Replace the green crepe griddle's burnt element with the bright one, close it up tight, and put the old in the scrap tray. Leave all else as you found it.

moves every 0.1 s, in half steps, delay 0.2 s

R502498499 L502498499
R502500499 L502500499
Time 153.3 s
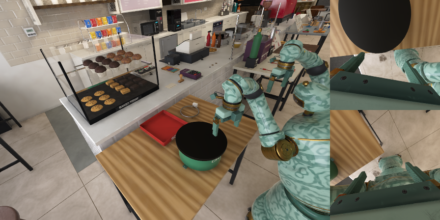C537 R653621445500600500591500542110e714600462 L561627372499600500591500542110e606605419

hold
R500500500e500498506 L500500500e497498505
R500500500e501494510 L500500500e495496507
Re502492511 Le497496508
Re502492511 Le497496508
Re502492511 Le497496508
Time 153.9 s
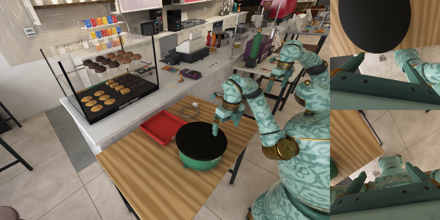C537 R653621445500600500591500542110e714599463 L561627372499600500591500542110e605605420

R500500500e502490511 Le497496508
Re502488511 L502500499e497494508
Re504486510 Le498494507
Re505486509 Le498494507
Re504486507 Le498494504
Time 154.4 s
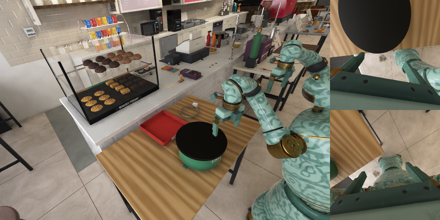C537 R653621445500600500591500542110e714596466 L561627372499600500591501542110e604603422

Re505486506 Le498496504
Re504486505 L502500499e500496503
Re504486505 Le501494502
R500498500e505484503 Le500496500
Re505484503 Le500496500
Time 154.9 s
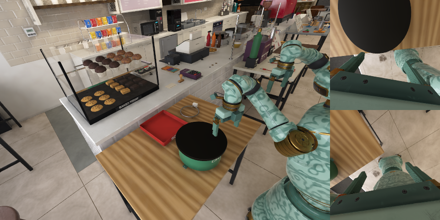C537 R653621445500600500591500542110e716593468 L561627372499600500591501542110e604602423

R502498499e507484502 Le502496499
R502498499e506486500 Le503496497
Re504488499 Le502496496
R500498500e504488499 L502498499e502496496
Re504490499 Le502496496
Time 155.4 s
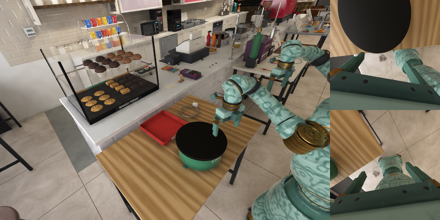C537 R653621445500600500591500542110e717588468 L561627372499600500591501542110e605601423

R500496497e503492500 Le502496496
Re503496500 L500498497
R500496497
R502498499
hold
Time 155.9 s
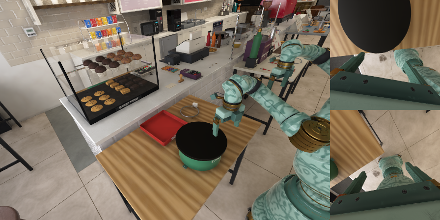C537 R653621445500600500591500542110e718586468 L561627372499600500591501542110e605600423

hold
hold
hold
hold
B501504502
B503512506
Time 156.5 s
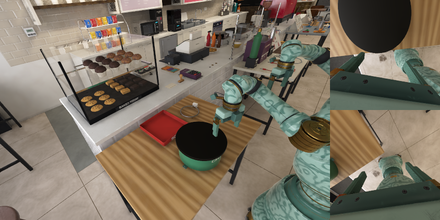C537 R653621445500600500591500542110e718586468 L561627372499600500591501542110e605600423

B504521509
B506530513
B508538517
L499500498 B509545520
B510551523
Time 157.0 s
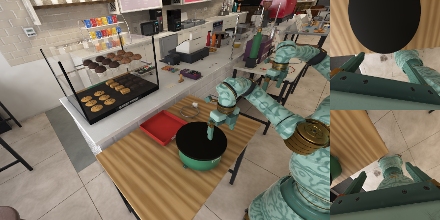C537 R642621441500600500590500544110e706586467 L552627366499600500590501544110e595600418

B511557525
B511561527
B512564529
B512567530
B512568530
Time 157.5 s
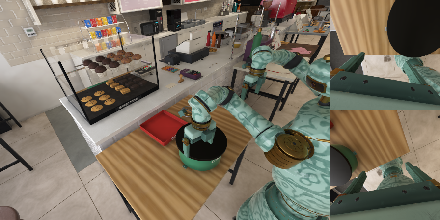C537 R606621428500600500585500552110e668586459 L523627345499600500585501552110e561600401

B513568530
B513566530
B512563528
B511559526
B510555524
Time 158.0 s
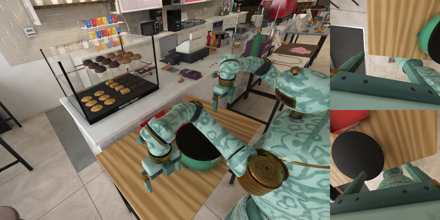C537 R562621406500600500579500562110e620586444 L489627314499600500579501562110e521600374

B510549522
B509542519
B507534515
B505526511
B503517508
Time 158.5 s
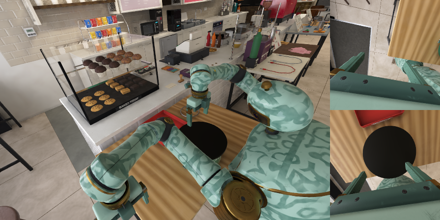C537 R529621386501600500573499568110e584586429 L465627288499600500573501568110e492600350

B502508504
hold
L504496502500500500500
hold
L500500497
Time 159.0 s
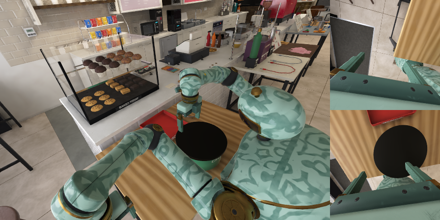C537 R521621380500600500571500570110e574586424 L459627280499600500571501570110e484600343

L500500500
hold
hold
hold
R511506506498500501460
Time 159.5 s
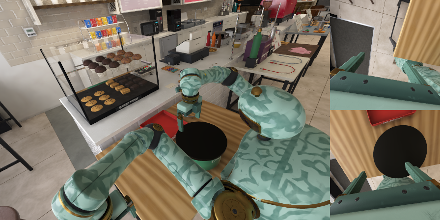C537 R521621380500600500571500570110e574586424 L459627281499600500571500570110e484600343

R523518517495500504460
R539530532492500509461
R554542543489500512500
R561548548489500512500
R562550549488500511500
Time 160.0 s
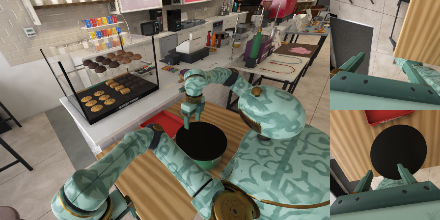C537 R524624382498600498571503570070e579591431 L459627280500600500571500570110e484600343

R563548551486500512500
R563548551486500512500e599576546
R563548548488500511500
R558546545491500511500
R543534534492500509500
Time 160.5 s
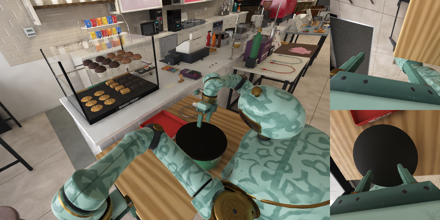C537 R543639397484598485570522569069e603610448 L459627281500600500571500570110e484600343

R528522520494500505500
R514510509
hold
hold
hold
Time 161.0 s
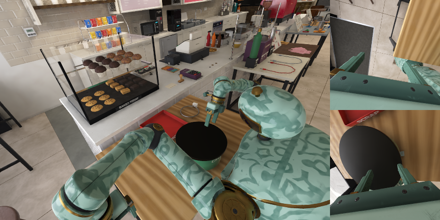C537 R553647405477595478567531567069e623620451 L459627281499600500571500570110e484600343

hold
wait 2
L502496499498496501500
L502494496498492501500
L502492493498488504500
L503488492497484505500
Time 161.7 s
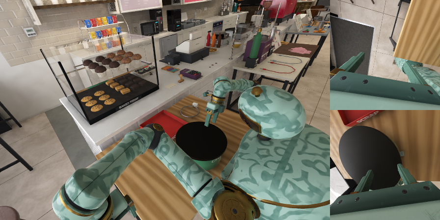C537 R553647405478595478568531567069e623620451 L459627281499600499570501572110e484600343

L505486490495480507500
L506484489495476510500e501500502
L505480488495472510500
L507476486494468511500
L509476486495464512500
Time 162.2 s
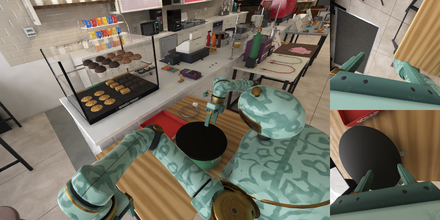C537 R553647405478595478568531567069e623620451 L460624278494600496557507582110e483601343

L509474486495460515500e497506500
L511470485495456518500e500504503
L512468487494454521500e496508498
L514466488496452522500e495508497
L515464487497450527500e495508497
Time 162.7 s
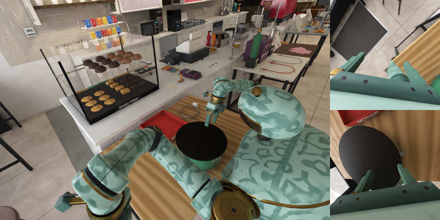C537 R553647405478595478568531567069e623620451 L463616275482597485518518597110e482602342

L518460490497446530500e495510497
L519458491498444534500e493514498
L520458493499444535500e494512500
L521458497500444540500e496512498
L524456500503442546500e495514497
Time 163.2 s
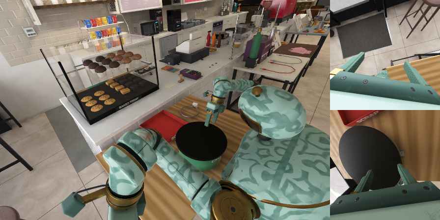C537 R553647405478595478568531567069e623620451 L467605272467589469463518591110e481605342

L527454503504442550500e494518500
L528456508506444553500e494518500
L529456512509446559500e494518500
L530456516511450565500e495516497
L531458521512452569500e495520497
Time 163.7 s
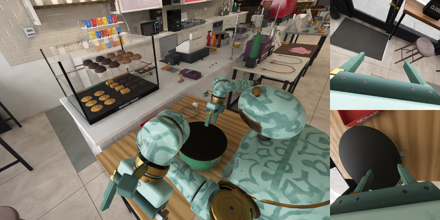C537 R553647405478595478568531567069e623620451 L473594273452573451422491562110e479609342

L532460525512456572500e495524497
L532462530515462575500e495524497
L533464535517468581500e495526497
L536466538518474585500e493526495
L537470542518480588500e489528491
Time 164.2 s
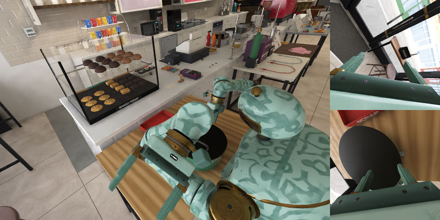C537 R553647405478595478568531567069e623620451 L483582281437538433435427520110e478615341

L540476542517486589500e481530482
L543482537511486589500e471530464
L544488526503480580500e454524439
L539496508493468562500
L534502494484458543500
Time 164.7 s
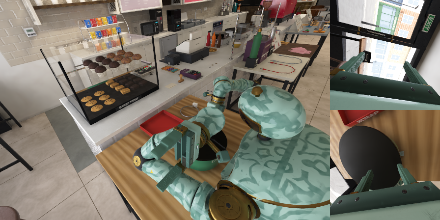C537 R553647405478595478568531567069e623620451 L493575292434496425502400503110e474623337

L535506488481450527500e445500383
L547510493481434514500e457482378
L573518511486412496500e469460389
L604534537506388473500e484438418
L621550562539376450500e496434453
